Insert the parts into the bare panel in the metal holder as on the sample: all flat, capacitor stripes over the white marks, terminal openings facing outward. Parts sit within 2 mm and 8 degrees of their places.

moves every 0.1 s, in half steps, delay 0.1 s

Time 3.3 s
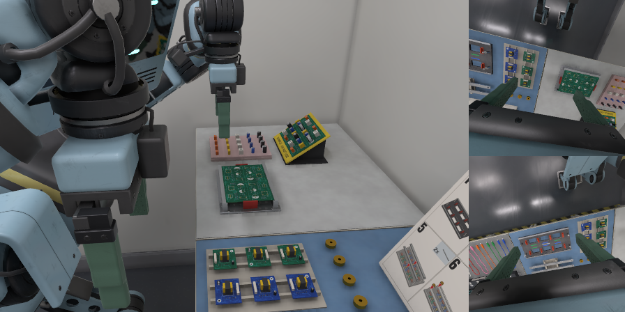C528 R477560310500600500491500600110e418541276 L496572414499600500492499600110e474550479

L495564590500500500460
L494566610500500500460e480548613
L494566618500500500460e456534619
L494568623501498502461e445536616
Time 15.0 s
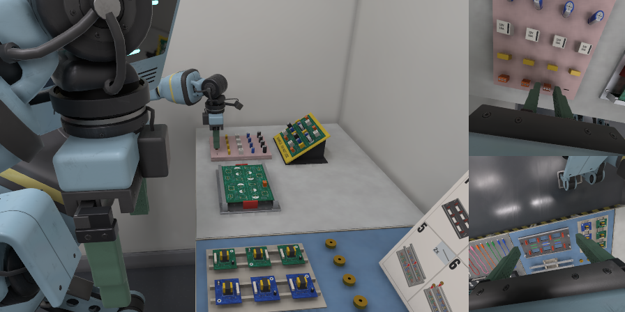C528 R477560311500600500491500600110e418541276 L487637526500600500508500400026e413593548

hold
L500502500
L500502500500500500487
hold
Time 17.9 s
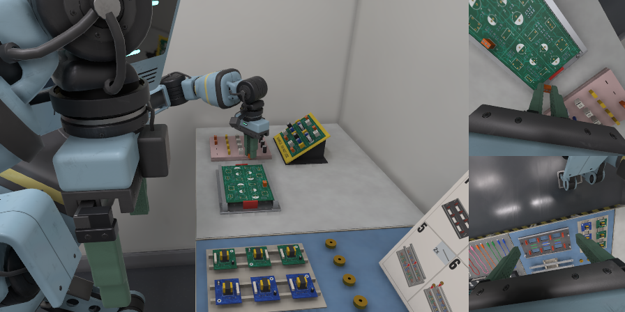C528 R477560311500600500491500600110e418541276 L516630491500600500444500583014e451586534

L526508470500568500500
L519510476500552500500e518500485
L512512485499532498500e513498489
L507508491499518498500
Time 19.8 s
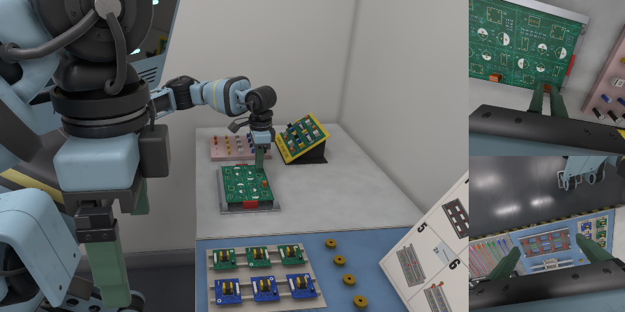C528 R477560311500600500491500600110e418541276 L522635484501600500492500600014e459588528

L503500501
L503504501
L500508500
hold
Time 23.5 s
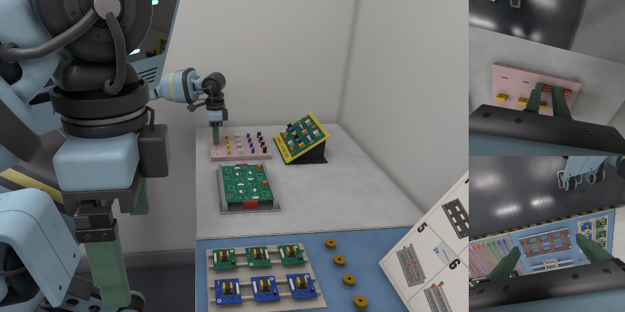C528 R477560311500600500491500600110e418541276 L486638536500600500492500600021e410594548

L500500500500500500487
hold
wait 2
L500498500
L500488500
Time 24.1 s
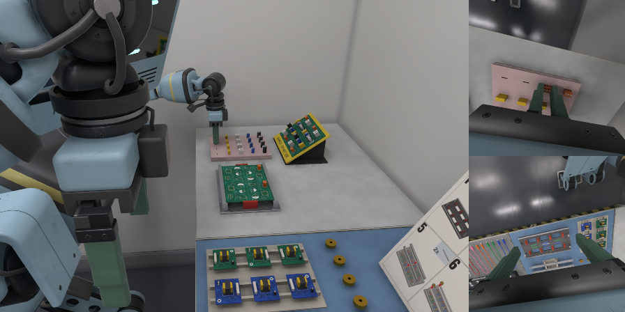C528 R477560311500600500491500600110e418541276 L486638536500600500492500600014e410594548

L501476497
L503466484
L503464467
L508472438
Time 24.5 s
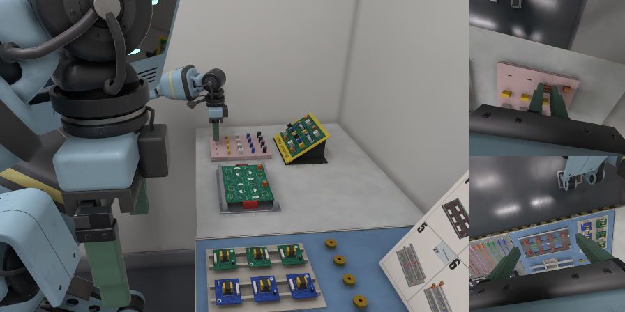C528 R477560311500600500491500600110e418541276 L486635536500600500491500600014e411593548

L514482411
Re500500500 L517492390e554484492
L518498380
L519498377
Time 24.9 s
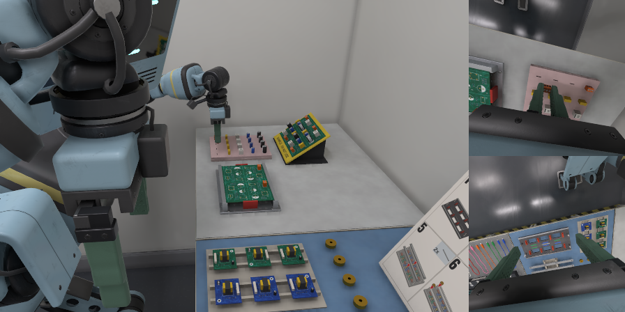C528 R477560311500600500491500600110e418541276 L488630520500600500492500600014e419591547

L518502375
L519500377e587482470
L519500377e590478460
L519500377
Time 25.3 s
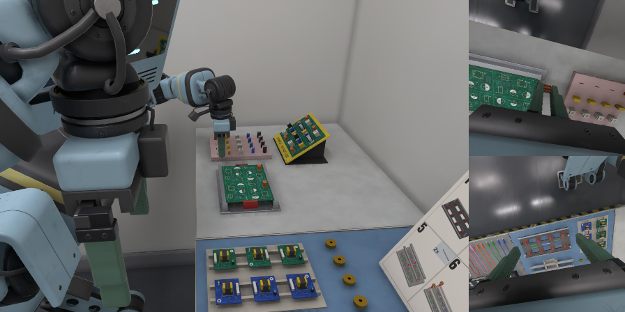C528 R477560311500600500491500600110e418541276 L492629494500600501491500600014e437588542

L519502377
L519502379
L517506384e582486431
L513512404e565488437
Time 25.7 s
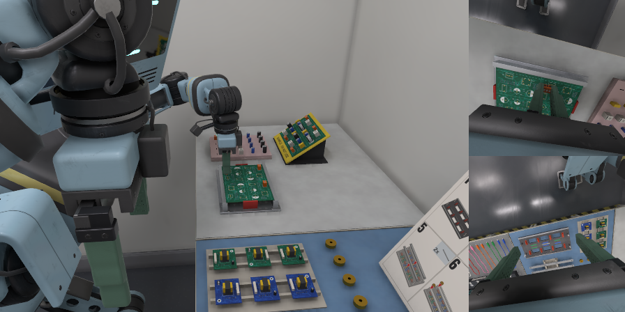C528 R477560311500600500491500600110e418541276 L496630467500600500491500600014e457585529

L511514427
L508514455
L506508475
L502504489
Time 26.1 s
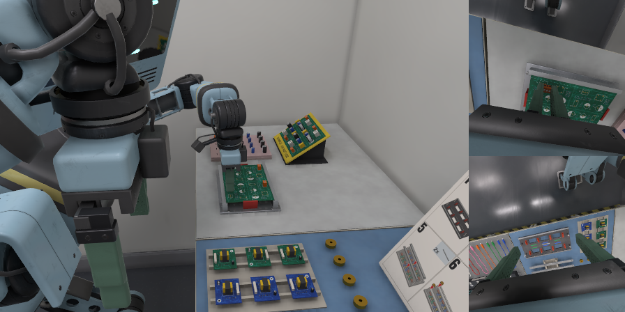C528 R477560310499600500491500600110e418541276 L499632448500600500492500600014e468583518

hold
hold
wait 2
L500504500
L500508500
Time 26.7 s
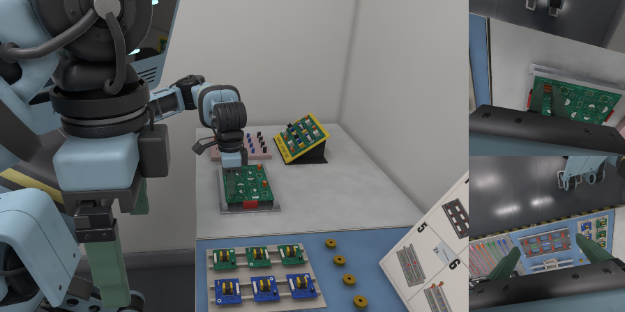C528 R477560311500600500491500600110e418541276 L499633446500600500492500600014e469584517

L500510500
L500508500
L499504503
L498502505
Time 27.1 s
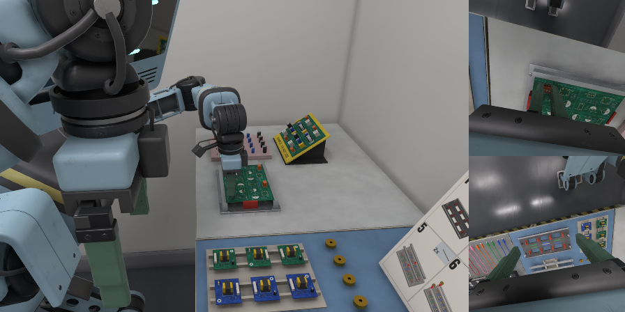C528 R477560311500600500491500600110e418541276 L499634446500600500492500600014e469584517

L498502505
hold
L499500498
L501502496
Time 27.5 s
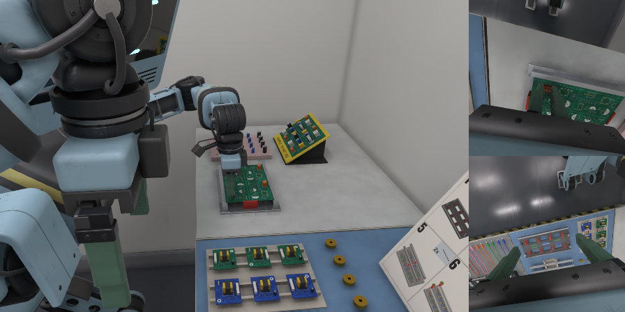C528 R477560311500600500491500600110e418541276 L499634447501600500492500600014e469585518

L501504496
L500508500
hold
hold
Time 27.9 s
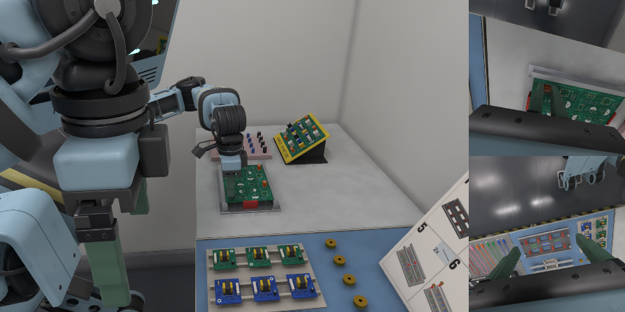C528 R477560311500600500491500600110e418541276 L499635446500600500492500600014e469585517

hold
L500500500501500502514
L500500500501500502507
hold
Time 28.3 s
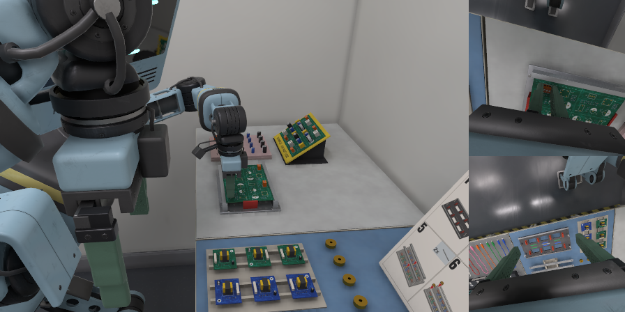C528 R477560311500600500491500600110e418541276 L499636446500600500492500600015e469585517

hold
L500494500
L500482500
L500470506499496498500
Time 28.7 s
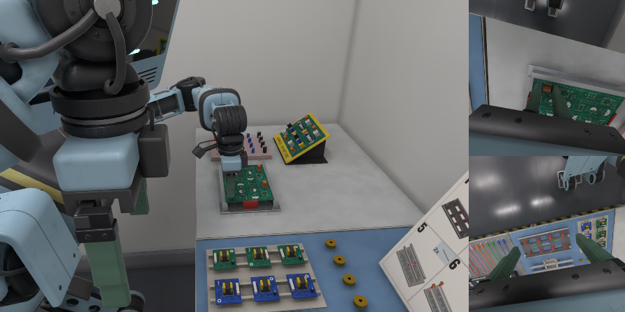C528 R477560311500600500491500600110e418541276 L499635446499600500492500600021e469585517

L497464516499486498500
L493470536500468500505
L491480560501446502500e457488540
L490488580498430501500e441492556
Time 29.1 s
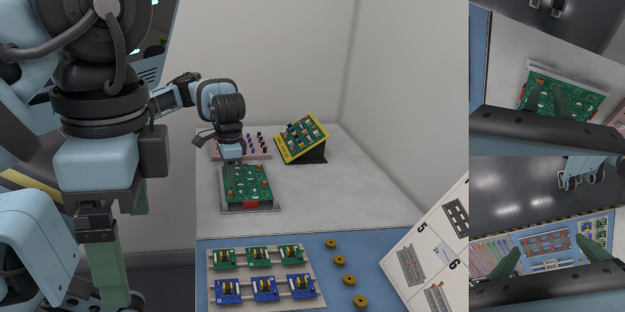C528 R477560310500600500491500600110e418541276 L499629450500600500480500598025e467582520

L486496589498420501500e434500559
L486500594500416500500
L486500594500414500500
L486500594500414500500
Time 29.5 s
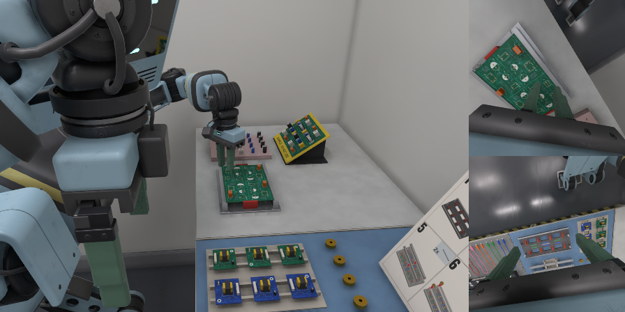C528 R477560311500600500491500600110e418541276 L496627471500600500424500565026e453582532

L487500596500414500500
L487500596500414500500
L487500596500414500500e431508528
L487500596501414502500e435508525
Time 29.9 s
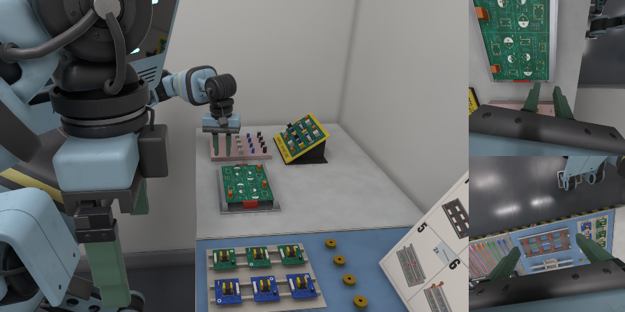C528 R477560311500600500491500600110e418541276 L493627489500600500401500514026e437585541

L486500594500414500500e438514522
L486500594500416500500e442512516
L487500596500416500500
L487502596500414500500
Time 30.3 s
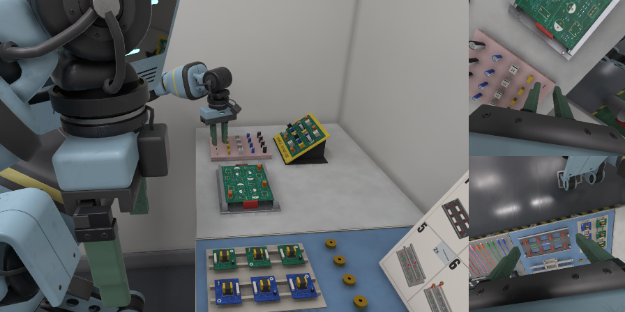C528 R477560311500600500491500600110e418541276 L490627512500600500416500445026e423588546

L486506594500414500500
L486514594500416500500
L487522591500418500500
L488526582500426500500
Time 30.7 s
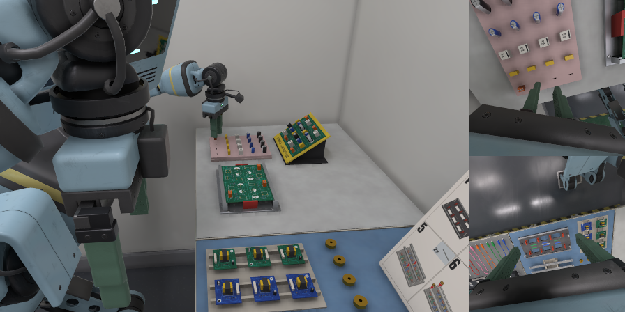C528 R477560311500600500491500600110e418541276 L487629533500600500465500406026e414591548

L491526567500440500500
L495520546500458500500
L497514527500476500500
L498506513502488499500
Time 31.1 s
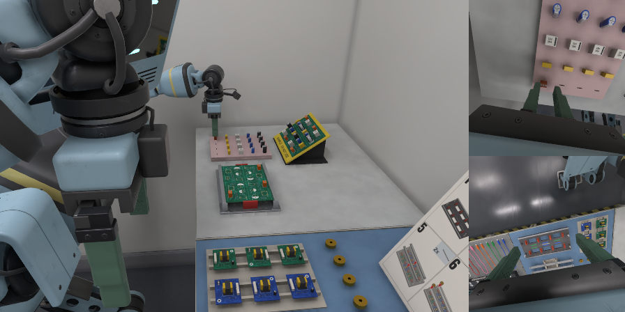C528 R477560311500600500491500600110e418541276 L485634545500600499505499400026e409593548

L499502504
hold
hold
L500510500
L500518500
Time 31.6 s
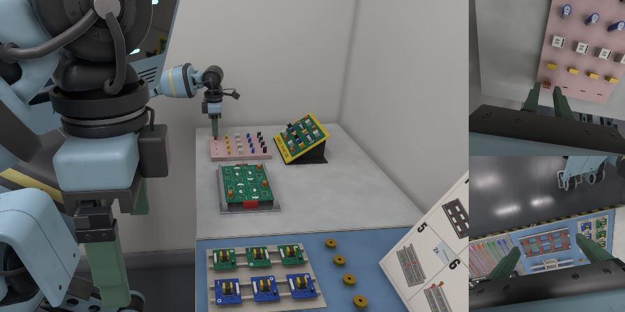C528 R477560311500600500491500600110e418541276 L485635547500600500508500400026e408593548

L500518500
L500512500500500500495
hold
L500502500500500500487
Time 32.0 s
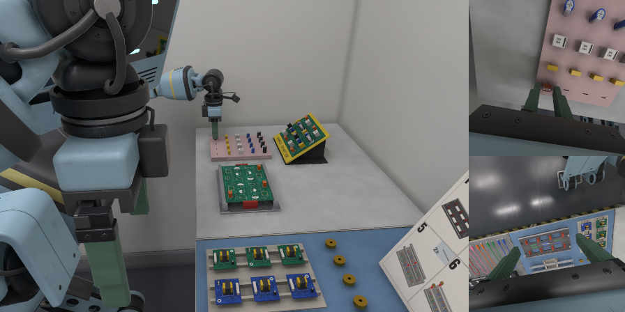C528 R477560311500600500491500600110e418541276 L485638547500600500508500400021e408593548

hold
hold
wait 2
L500488500
L501476496
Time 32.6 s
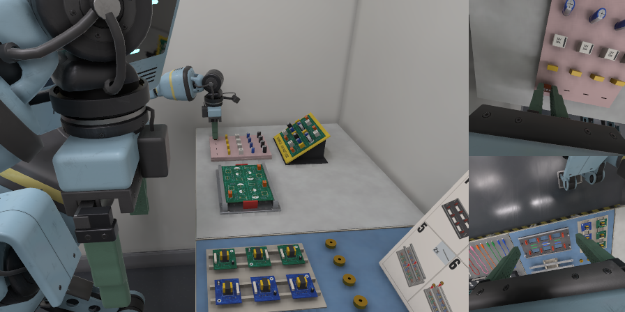C528 R477560311500600500491500600110e418541276 L485638547500600500508500400014e408593548

L503466484
L504464469
L511470439
L515482410
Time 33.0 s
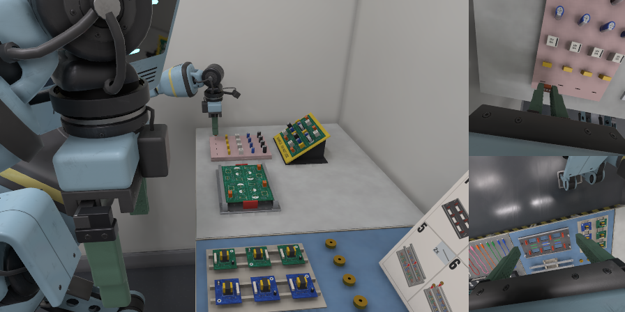C528 R477560311500600500491500600110e418541276 L485633544500600500508500400014e409593548

Re498500501 L517492390e540484494
L518496382
L519498379498500501500
L519502377
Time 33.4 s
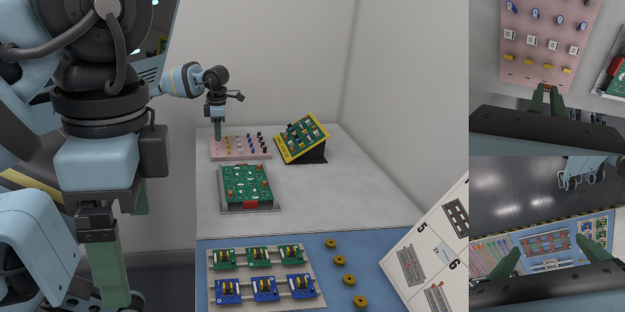C528 R477560311499600500491500600110e418541276 L489629521500600501508501400014e418590547

L521500376
L521500378e581474470
L520502381
L518504386
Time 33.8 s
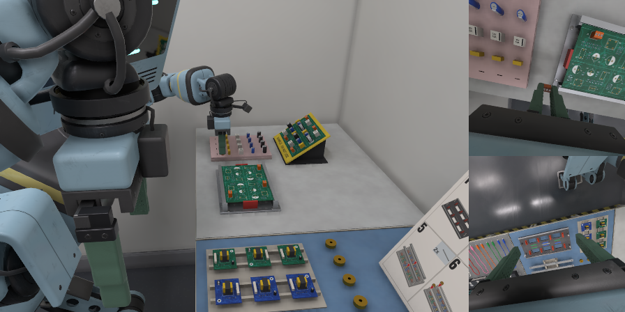C528 R477560311500600500491500600110e418541276 L493629495500600500508500400014e434586543

L514512406
L511516428
L508514455
L503510473
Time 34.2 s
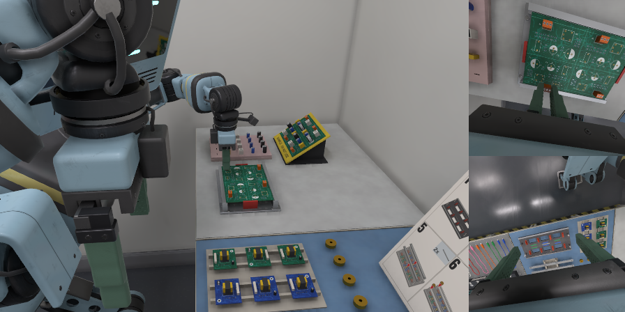C528 R477560310500600500491500600110e418541276 L496632474500600500508500400014e449583535

L502504489
hold
hold
hold
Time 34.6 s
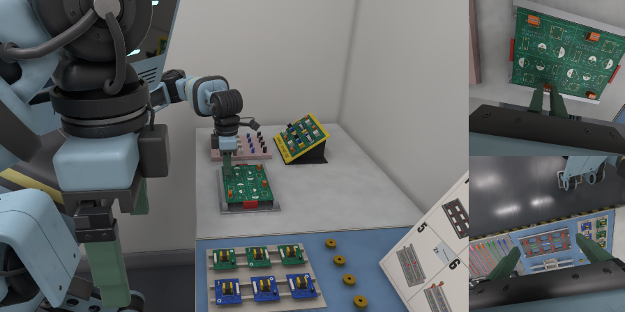C528 R477560311500600500491500600110e418541276 L497633471500600500508500400014e452583533

hold
hold
L499500503
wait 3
L500504500
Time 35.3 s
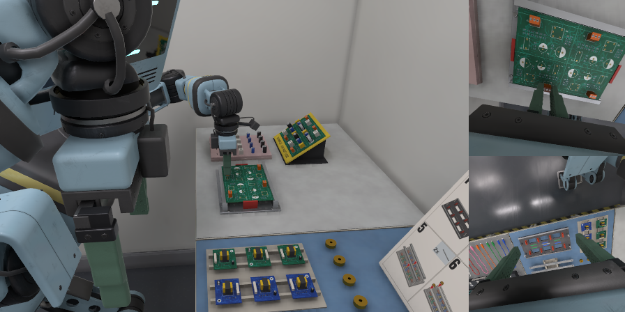C528 R477560311500600500491500600110e418541276 L497633471500600500508500400014e451583533

L498508501
L498510501
L498508501
L501504497
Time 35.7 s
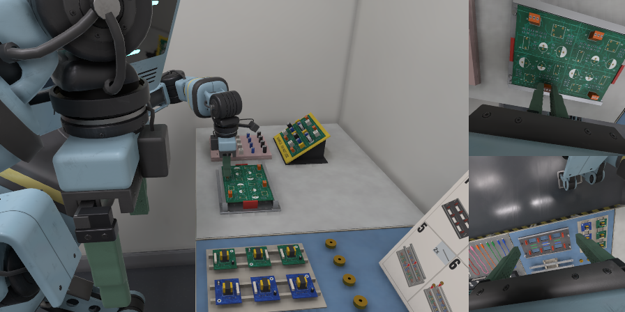C528 R477560311500600500491500600110e418541276 L496634471500600500508500400014e451584534

L502504495e504492494
L505502496
L504502501
L499502503
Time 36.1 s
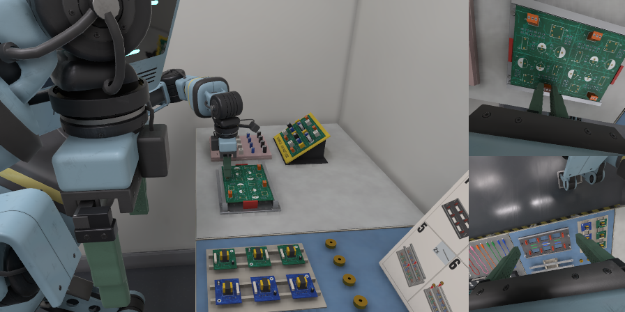C528 R477560311500600500491500600110e418541276 L497634471500600500508500400014e452583533

L495502504
L497506503
L500508500
L500508500
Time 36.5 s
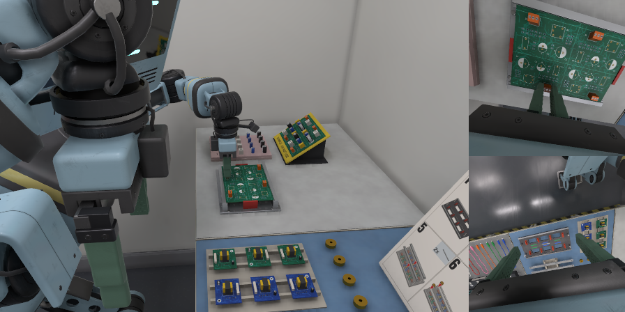C528 R477560311500600500491500600110e418541276 L497635471500600500508500400014e451583534

hold
hold
L500502500500500500514
L500502500500500500507
hold
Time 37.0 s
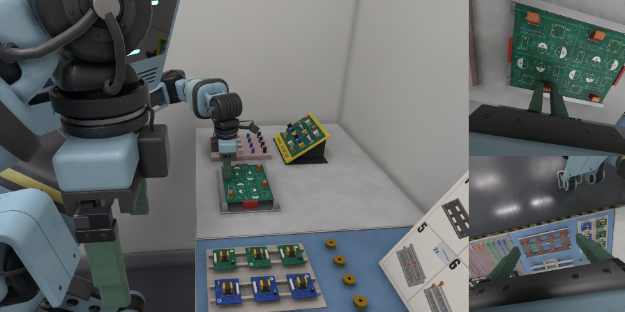C528 R477560311500600500491500600110e418541276 L497636471500600500508500400021e451584534

hold
L500492500
L500480500
L500472506
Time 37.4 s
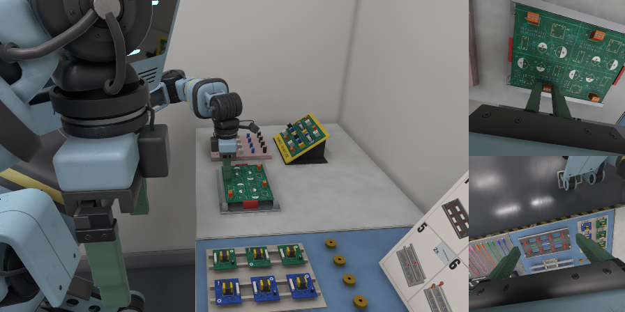C528 R477560311500600500491500600110e418541276 L497635471500600500508500400021e451583534

L500470519
L500476542500500500508
L501484570
L502494592
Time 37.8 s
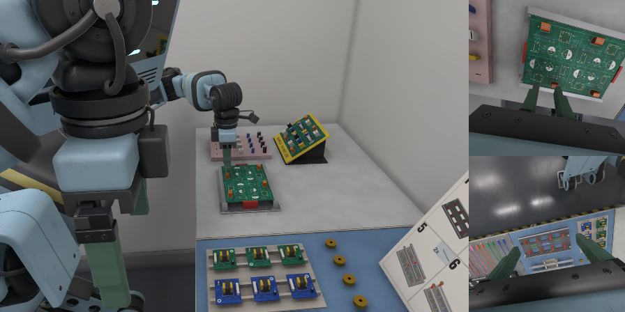C528 R477560310500600500491500600110e418541276 L497629477500600500508500400029e448582535

L502502605
L504508609e438516530
L504516609e443514524
L504522596e453514518
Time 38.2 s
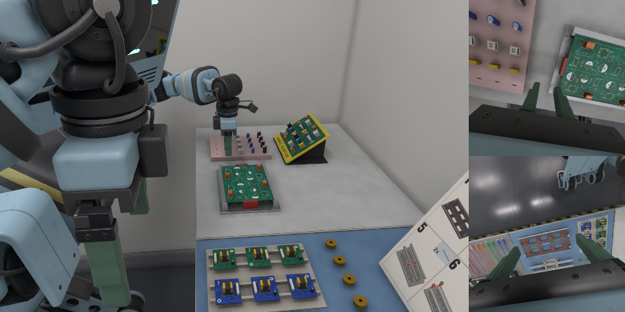C528 R477559311500600500491500600110e418541276 L497630500500600500508500400029e435586542

L502524578e466514512
L502520554
L501514534
L501506516
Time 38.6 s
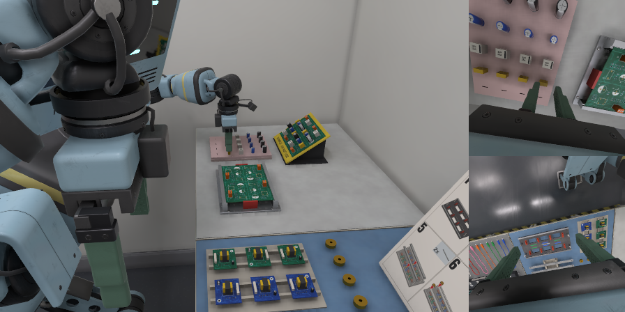C528 R477560311500600500491500600110e418541276 L498634515500600500508500400029e427589545

hold
hold
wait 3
L499500498
hold
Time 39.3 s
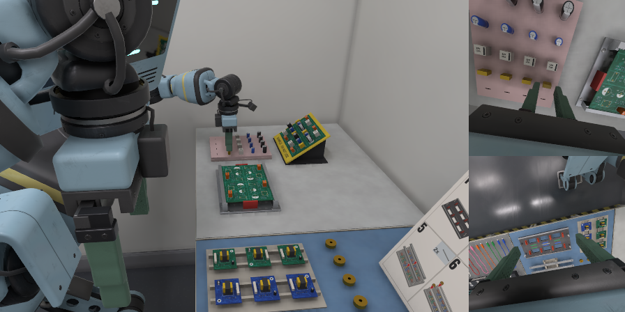C528 R477560311500600500491500600110e418541276 L498635516500600500508500400029e427589545

hold
hold
L500510500
L500518500
L500516500
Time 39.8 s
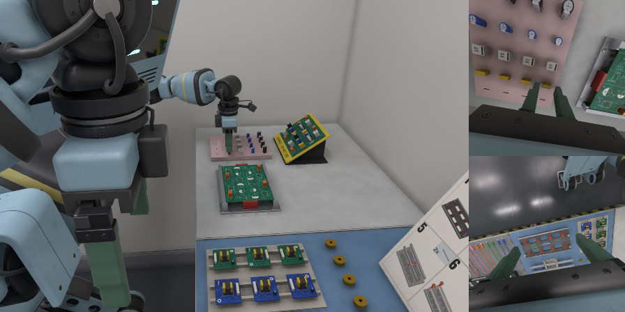C528 R477560311500600500491500600110e418541276 L498636516500600500508500400029e427589545

L501512502500500500495
hold
L500502500
hold
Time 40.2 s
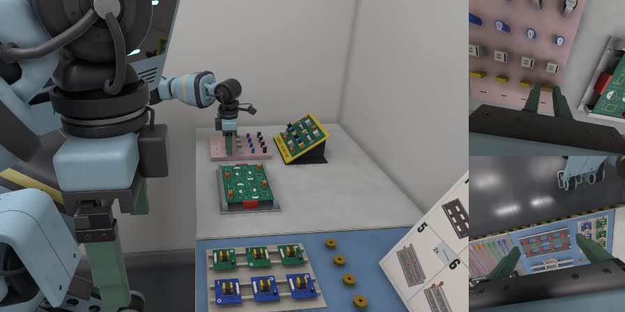C528 R477560311500600500491500600110e418541276 L498638516500600500508500400024e427590545

L502500499500500500485
hold
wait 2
L500500500
L500488500
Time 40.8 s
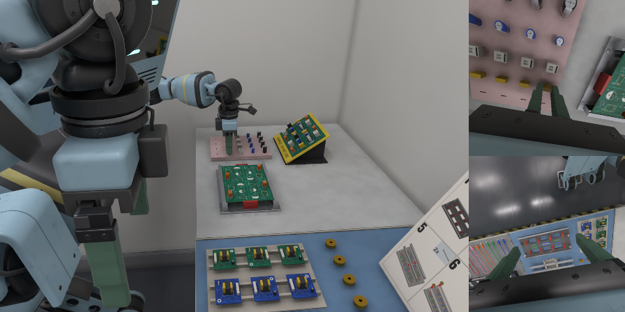C528 R477560311500600500491500600110e418541276 L498638516500600500508500400017e427590545

L499476498
L503468490500508500500
L507466477500520500500
L514474455500536500500
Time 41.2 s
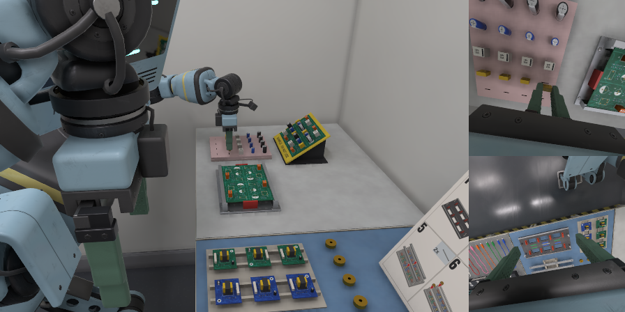C528 R477560311500600500491500600110e418541276 L498633515500600500504500400017e428589545

L520484436500552500500
L524494422501564502500e555484477
L527498414500572500500e560484473
L529498412499574498500e561484468
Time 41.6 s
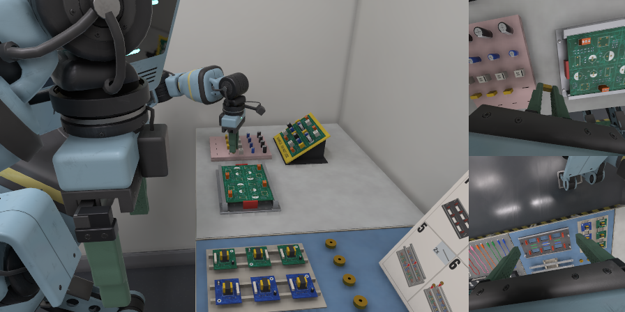C528 R477560311500600500491500600110e418541276 L502630503499600500470500405017e437586542

L526500411500572500500
L527500412500572500500
L529500412500572500500
L527502414500570500500
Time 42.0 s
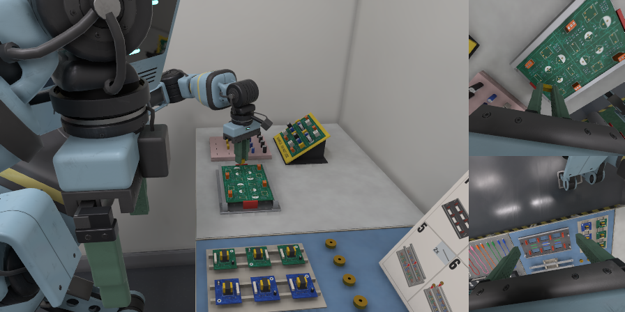C528 R477560311500600500491500600110e418541276 L509630481500600500420500440017e450584534

L524504417499568498500
L521510431499558498500e545496459
L516514448500544500500
L510510469500526500500
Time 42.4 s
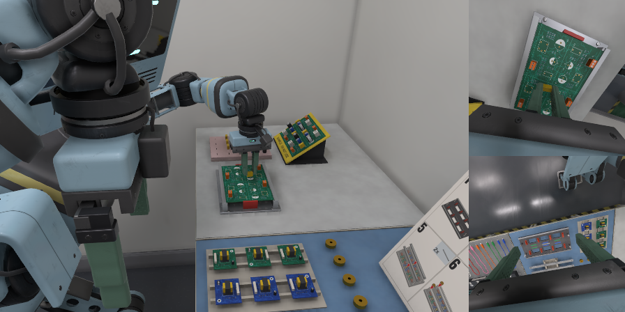C528 R477560311500600500491500600110e418541276 L514631465500600500402500482017e463583524

L506506481500514500500
L503504490
L501502497500502500500
hold
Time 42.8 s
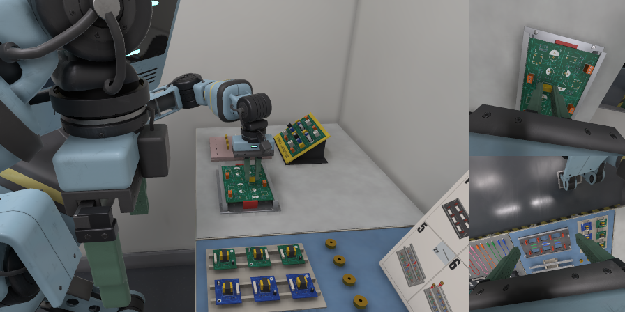C528 R477560311500600500491500600110e418541276 L515633461500600500400500492017e466583521

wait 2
L501504502
L501510502
L498510501
L500506500
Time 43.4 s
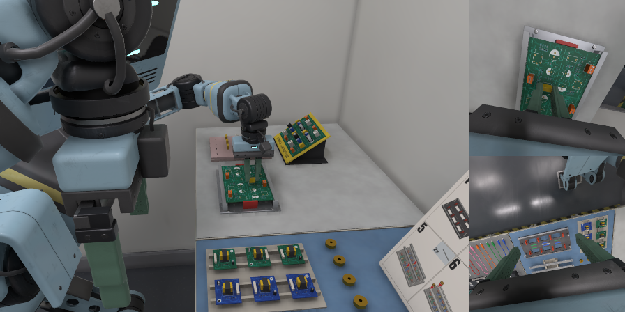C528 R477560311500600500491500600110e418541276 L515634461500600500400500492017e466584521

L501504502
L502504506
L500504506
L497502503
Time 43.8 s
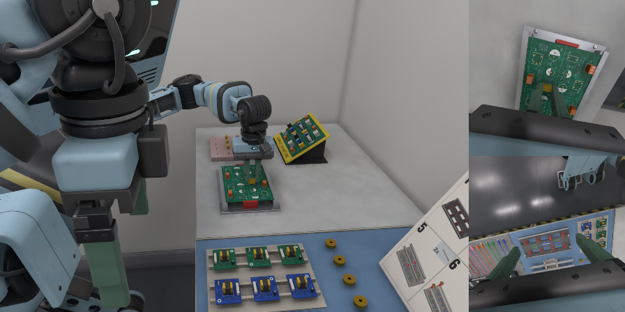C528 R477560310500600500491500600110e418541276 L515634462500600500400500492017e466584521

L497500499
L499500496
L499504498500500500500
L500508500
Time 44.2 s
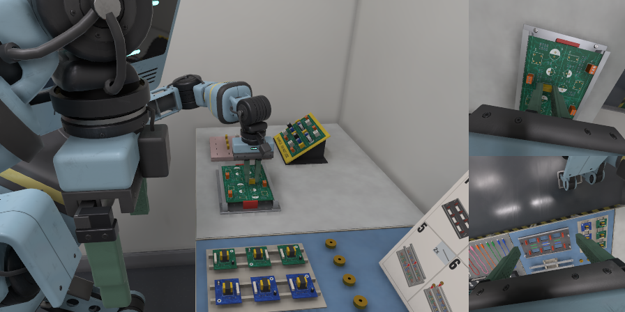C528 R477560311500600500491500600110e418541276 L515635462500600500400500492017e466584521

hold
hold
hold
hold
L498502501500500500515
